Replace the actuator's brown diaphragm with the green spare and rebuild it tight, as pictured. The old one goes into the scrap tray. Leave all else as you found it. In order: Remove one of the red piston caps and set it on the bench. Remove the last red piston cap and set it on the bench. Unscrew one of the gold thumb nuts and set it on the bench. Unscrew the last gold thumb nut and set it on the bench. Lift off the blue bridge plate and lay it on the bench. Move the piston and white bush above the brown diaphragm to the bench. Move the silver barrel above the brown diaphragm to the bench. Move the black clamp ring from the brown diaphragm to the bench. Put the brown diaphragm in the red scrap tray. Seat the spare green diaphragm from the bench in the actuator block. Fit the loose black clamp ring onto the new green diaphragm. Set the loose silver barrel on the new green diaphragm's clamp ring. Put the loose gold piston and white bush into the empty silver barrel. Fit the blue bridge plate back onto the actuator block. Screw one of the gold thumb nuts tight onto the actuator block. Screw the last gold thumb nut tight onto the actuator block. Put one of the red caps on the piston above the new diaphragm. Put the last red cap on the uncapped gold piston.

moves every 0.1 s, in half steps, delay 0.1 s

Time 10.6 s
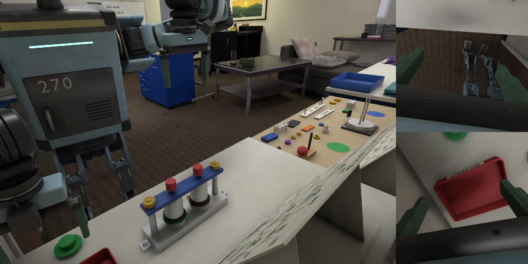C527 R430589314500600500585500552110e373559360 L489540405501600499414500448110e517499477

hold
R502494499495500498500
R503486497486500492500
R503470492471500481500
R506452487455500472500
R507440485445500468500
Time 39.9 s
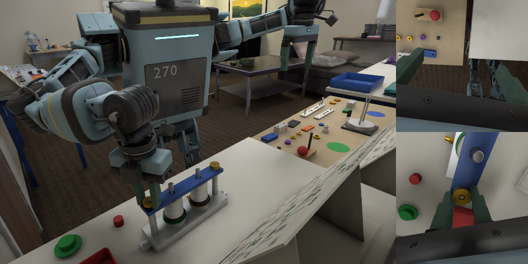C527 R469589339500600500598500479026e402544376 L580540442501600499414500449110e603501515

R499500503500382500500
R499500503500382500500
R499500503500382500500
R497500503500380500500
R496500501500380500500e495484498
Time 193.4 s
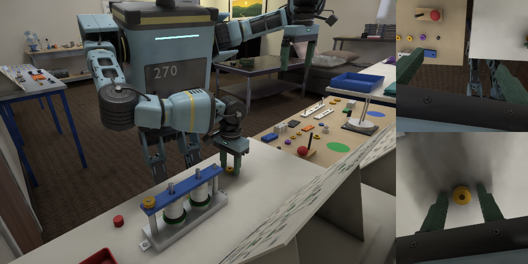C527 R521616403501600500433501574045e447549383 L580540442501600499414500449110e603501515

R500500500500500500460
R500500500500500500472
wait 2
R500490500
R499478498500494500500
R498466494500474500500
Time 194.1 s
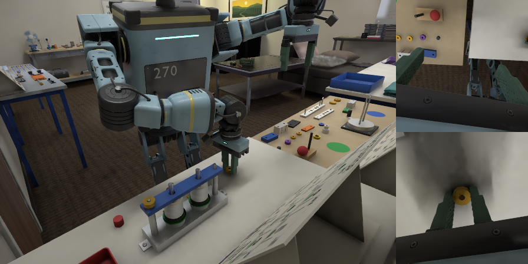C527 R521615403500600500433500574025e447548383 L580540442501600499414500449110e603501515

R493458488500454500500
R486450473500438500500e484456480
R479446461500426500500
R475442456500420500500
R473442457500418500500
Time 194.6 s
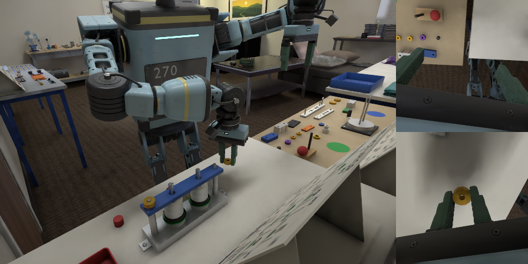C527 R519605399501600500410501544025e443539379 L580540443501600499414500449110e603501515

R475442456500418500500
R475442456500418500500
R475442456500418500500
R474448454500418500500e470462488
R470464449498420501500e468470489
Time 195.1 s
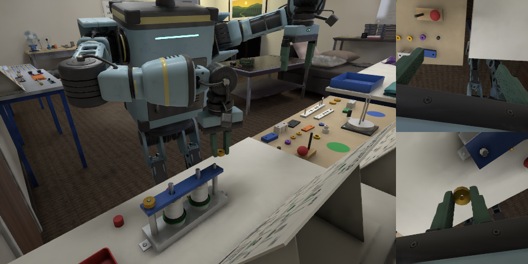C527 R511589387501600500405501468025e434529374 L580540442501600499414500449110e603501515

R469480446498426501500e465482492
R475492456500444500500
R483496472500464500500
R491502486500482500500
hold
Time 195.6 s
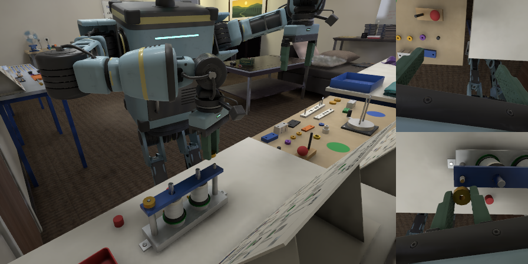C527 R504582374501600500443500418025e426525372 L580540442501600499414500449110e603501515

hold
hold
R502502499
R506502498
R507502497
R509502496
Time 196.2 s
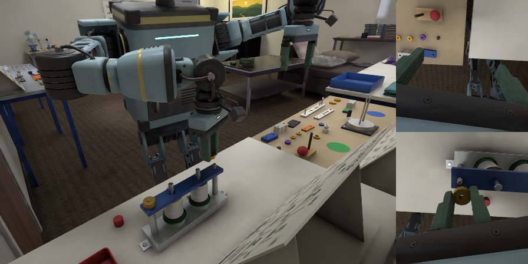C527 R504582373501600500447500415025e426525372 L580540442501600499414500449110e603501515

R509504496
R509504495
R507504495
R506506498
R502508499
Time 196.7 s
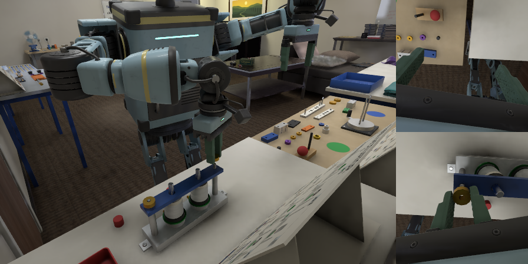C527 R506583372500600500447500415025e428525372 L580540442501600499414500449110e603501515

R500510500
R500510500
R500510500
R500510500
R500512500
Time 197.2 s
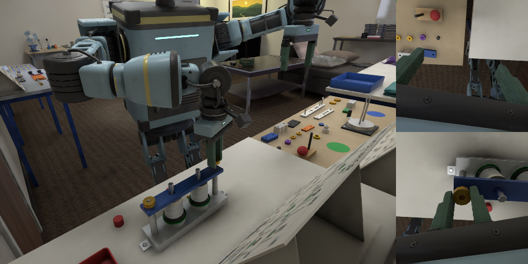C527 R507586372500600500447500415025e429527373 L580540442501600499414500449110e603501515

R500512500
R500508500
R500506500
hold
hold
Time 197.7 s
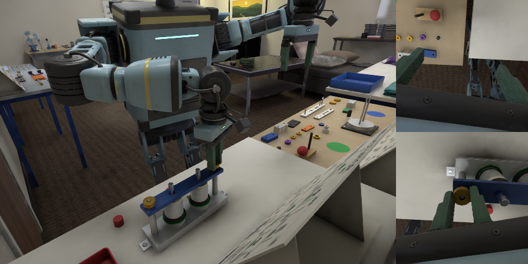C527 R506588372500600500447500415025e429528373 L580540442501600499414500449110e603501515

hold
R500502500500546500500
R500502500500594500500e502500499
R500502500501612502500
R500502500501614502500
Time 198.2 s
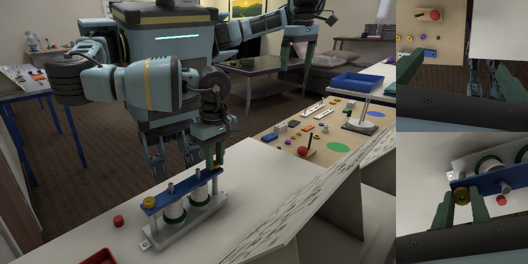C527 R506588371500600500415500447024e429528373 L580540442501600499414500449110e603501515

R500502500500614500500
R500502500500614500500e500504500
R500502500500614500500
R500502500500614500500
R500502500502614499500e500506500
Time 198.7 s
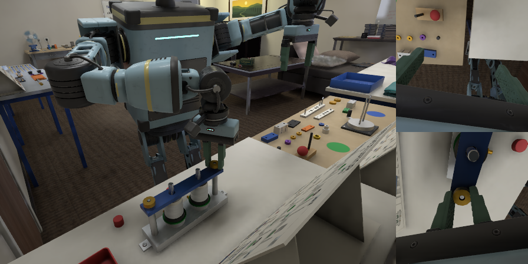C527 R506588371500600500408500539024e429530373 L580540443501600499414500449110e603501515

R502502499502612499500
R502502499500612500500
R502502499500614500500
R502502499500614500500e501504502
R502502499500614500500
